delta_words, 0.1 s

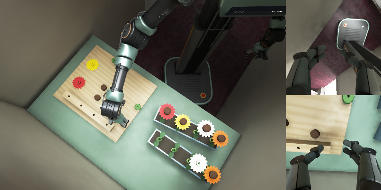R -124 1062 146, -1 100 -5, 89 -2 -46, 50, tips 0 -34 145, 12 33 147, -12 33 147. L 673 1156 555, 3 100 0, -100 3 -4, 39, tips 0 29 145, 12 -28 147, -12 -28 147. Base. Camera 1168, 1 97 25, 100 -1 0

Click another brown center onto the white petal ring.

R left 33 down 30 away 29 ccw 1 open 1t500500500i500500500m500500500 L right 0 tipaway 0 open 1t500501501i500500500m500500500 B500500500
